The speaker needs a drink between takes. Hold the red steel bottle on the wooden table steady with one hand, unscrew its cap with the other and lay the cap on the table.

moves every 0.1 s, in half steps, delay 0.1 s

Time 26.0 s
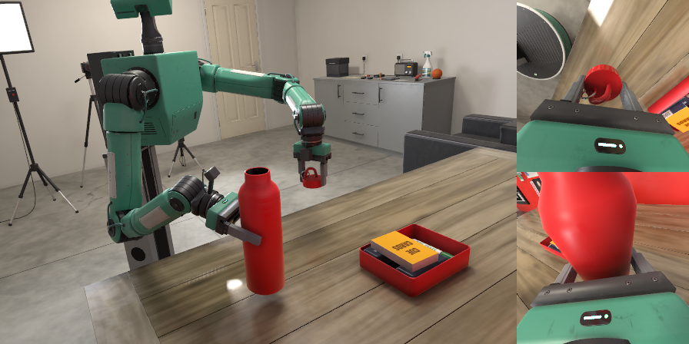C520 R495602431585532459457500410089e385627509 L533616528499600500578501437065e521549621

R468496400498524499500 L498586504501510498500
R470496406498524499500 L498574504499506497500
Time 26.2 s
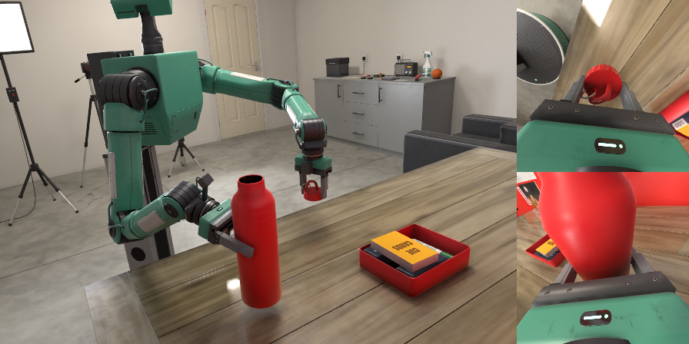C520 R491603420582531452449500414089e388626506 L533626529499600501574501433065e519555619

R472500414499522497500 L498564504498502499500
R476502425499518497500 L498552504
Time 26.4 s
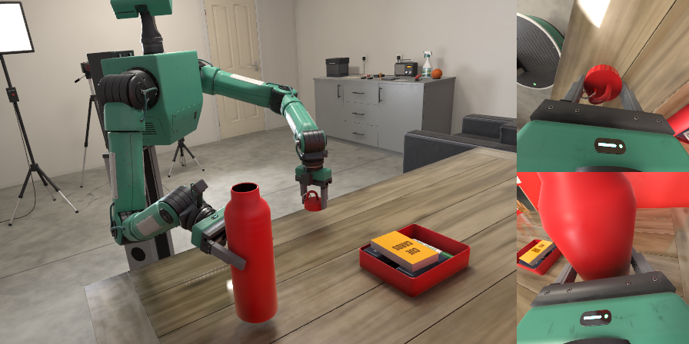C520 R488603409578530445442500418089e391626503 L533635529499600501573501431065e518559618

R478504433498514499500 L498542504
R481510445500508500500 L498530504
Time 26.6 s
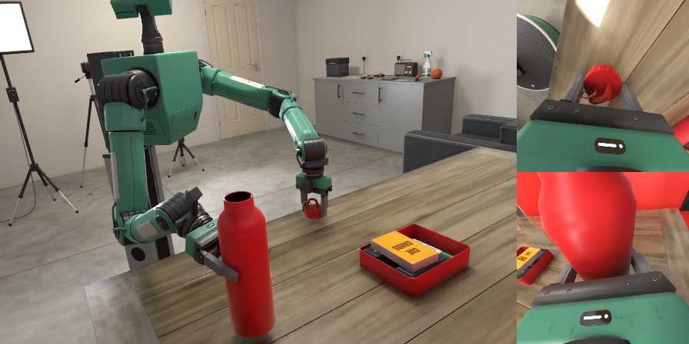C520 R486604401574529440437500423089e393625501 L533641529499600500573501431065e516562618

R486516457 L498522504
R490522475
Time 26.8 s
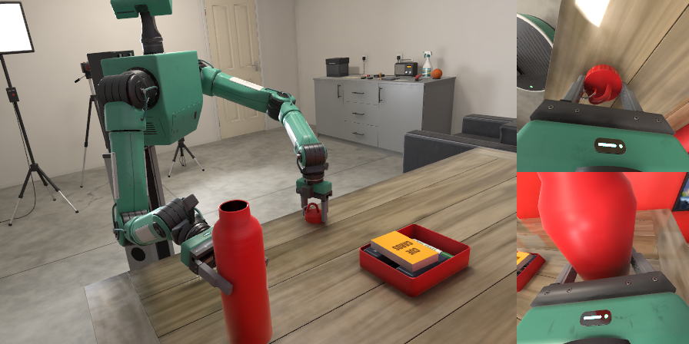C520 R484605394572529437434500425089e394624498 L533645529499600500573501431065e515564617

R494526490 L499502502
R496522498
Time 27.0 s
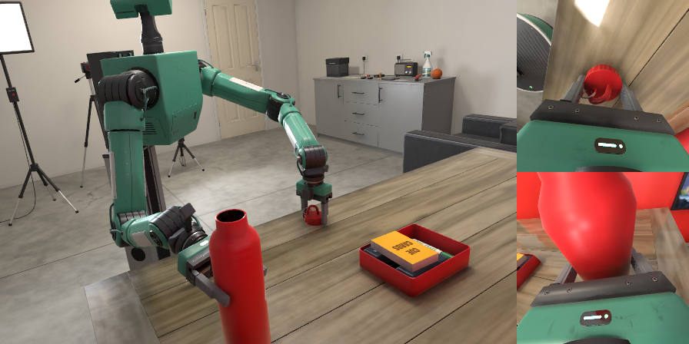C520 R483608391572529437434501425089e393624496 L533646529499600500573501431065e515565617

R499512502
R498504504
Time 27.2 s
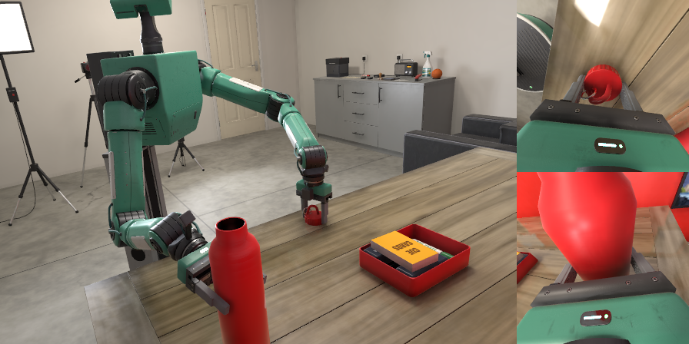C520 R483611390572530437434500425089e392624497 L533646529499600500573501431065e515565617

hold
hold
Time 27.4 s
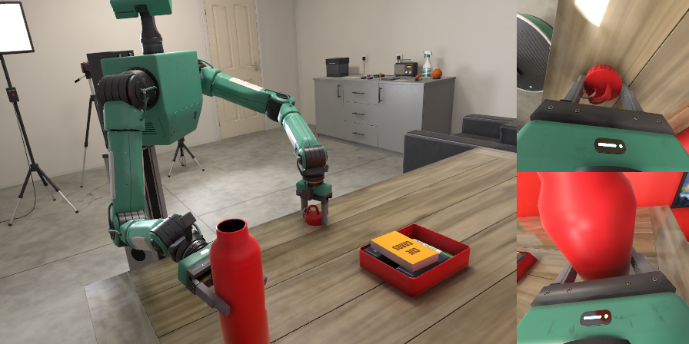C520 R483612390572529437434500425089e392624497 L533646529499600500573501431065e515565616

R499504502502500501521 L498502504500500500531
hold
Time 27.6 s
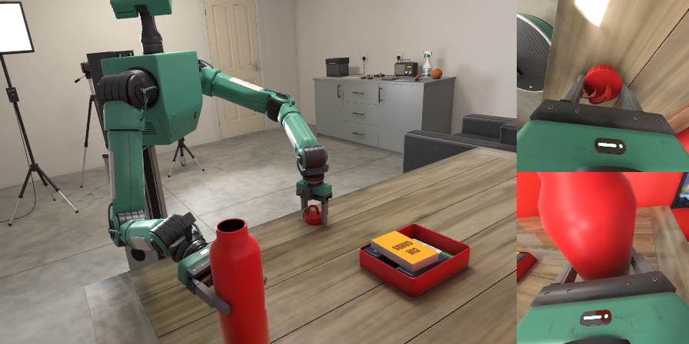C520 R483611390572529437434500425089e392624497 L533646529499600500573501431065e515565616

hold
hold
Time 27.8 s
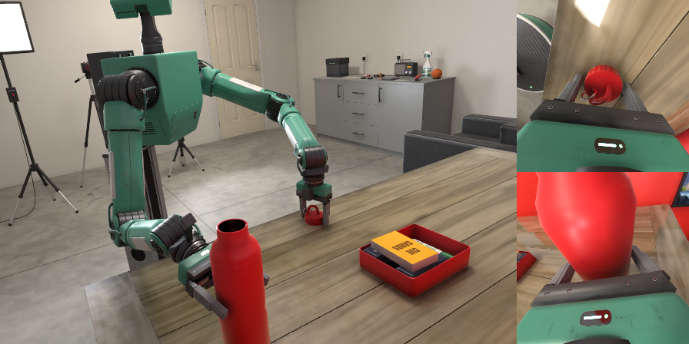C520 R483612390572530437434500425110e392624497 L533646529499600500573501431088e515565616

R495496504 L499492502
R487494511 L499474502
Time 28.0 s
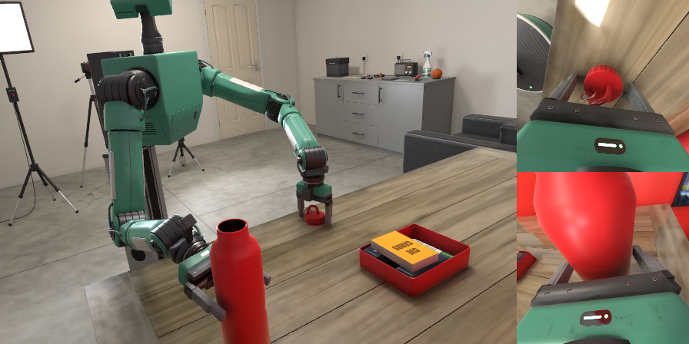C520 R483612390572530437434500425110e392624497 L533646529499600500573501431096e515565616

R479490519 L498454504499500497514
R467484530 L498432504489500490500
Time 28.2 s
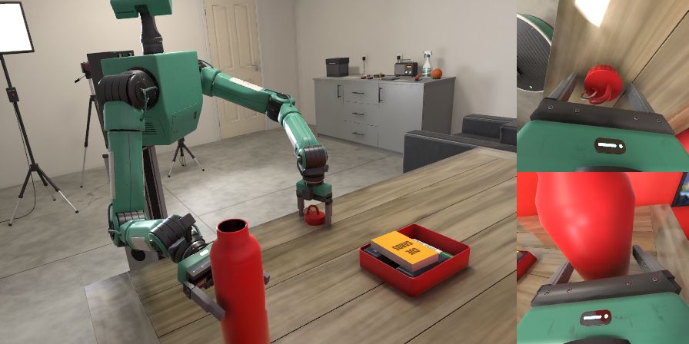C520 R482612391572530437434500425110e391624497 L533645529499600500573501431096e515564617

R457478541 L497422505481500484500
R444476552 L495418506475500478500
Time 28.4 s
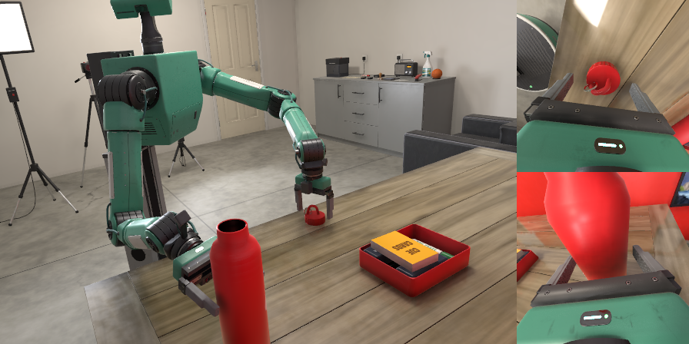C520 R479611393572530437434500425110e389624499 L533638529502600498573497431110e518561620

R435470557 L490420511472500476500
R430472561 L486422515472500476500
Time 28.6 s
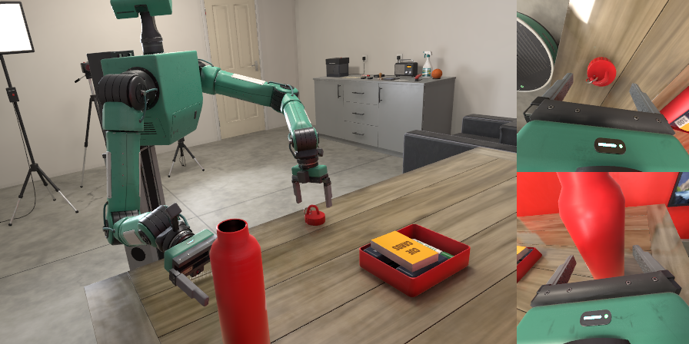C520 R474609398572530437434500425110e384625504 L533630529510599489572485432110e521557627

R433470560 L483426520473500477500
R445476550 L481442519478500482500
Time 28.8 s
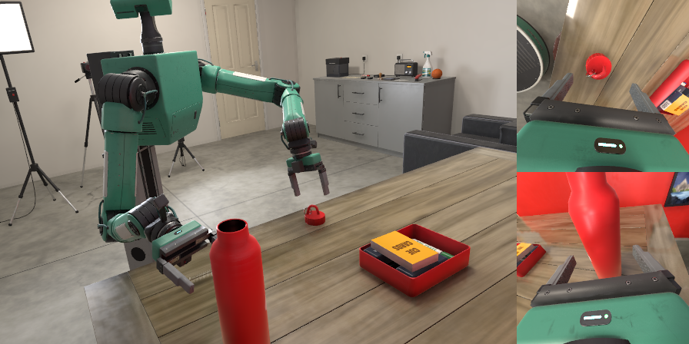C520 R467606404572530437434500425110e378625509 L532622531519596479570472434110e523554635

R461482536 L485460517484500487500
R479492519 L493480510492500494500
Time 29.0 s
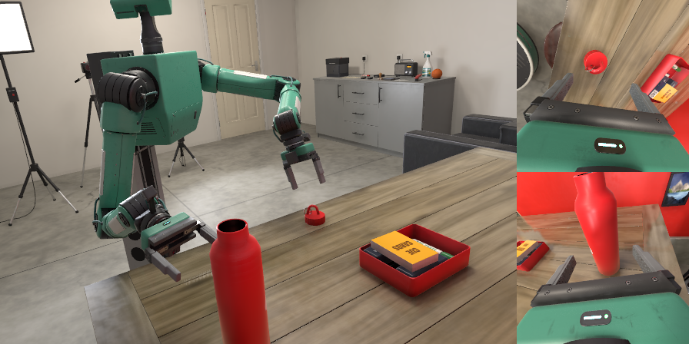C520 R460603410572530437434500425110e372625514 L530615533526592471568461437110e525552641

hold
R499498502 L499500502
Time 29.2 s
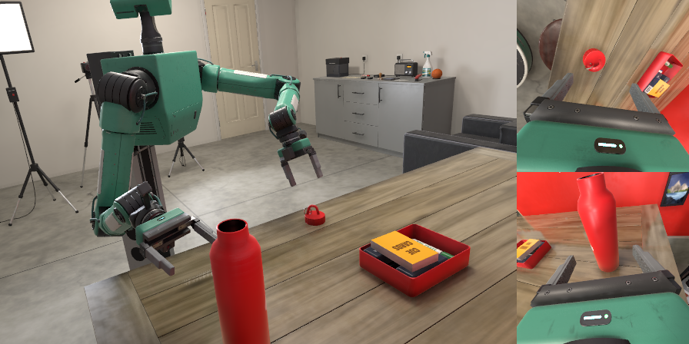C520 R458602412572530437434500425110e370625516 L529613534528590468567457439110e525551643

hold
hold
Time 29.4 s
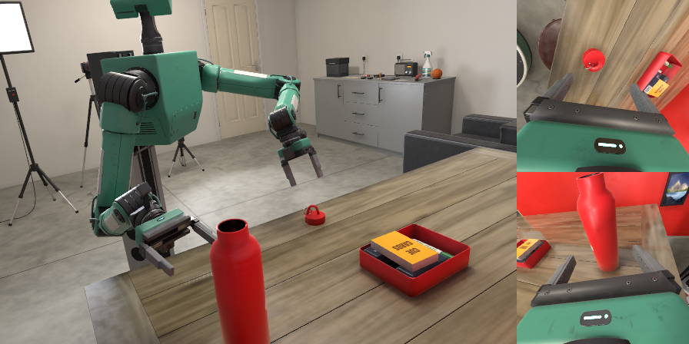C520 R458602412572530437434500425110e370625516 L529613534528590468567457439110e525551643

hold
hold
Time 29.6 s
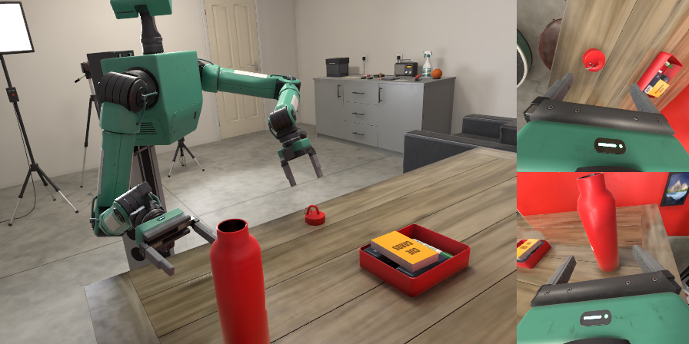C520 R458602412572530437434500425110e370625516 L529613534528590468567457439110e525551643

hold
hold
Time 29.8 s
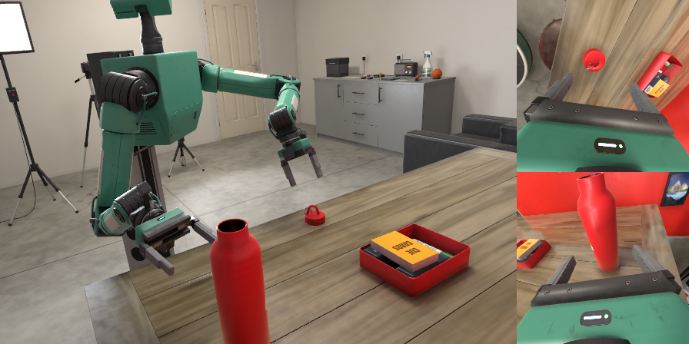C520 R458602412572530437434500425110e370625516 L529613534528590468567457439110e525551643

hold
hold
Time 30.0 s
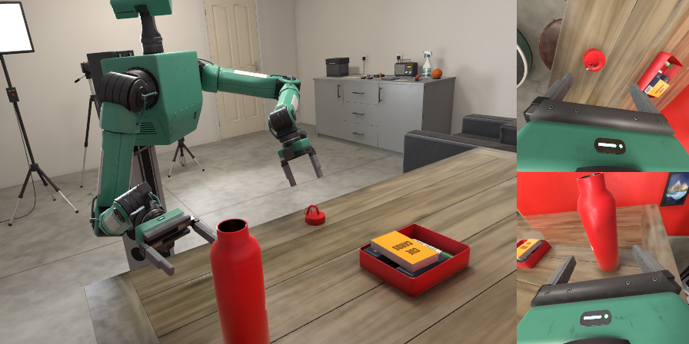C520 R458602412572530437434500425110e370625516 L529613534528590468567457439110e525551643

hold
hold
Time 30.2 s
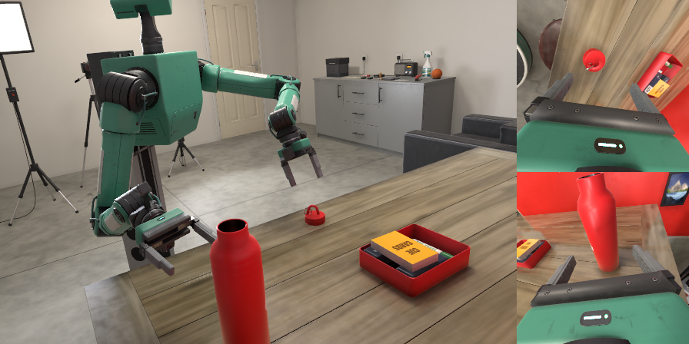C520 R458602412572530437434500425110e370625516 L529613534528590468567457439110e525551643

done
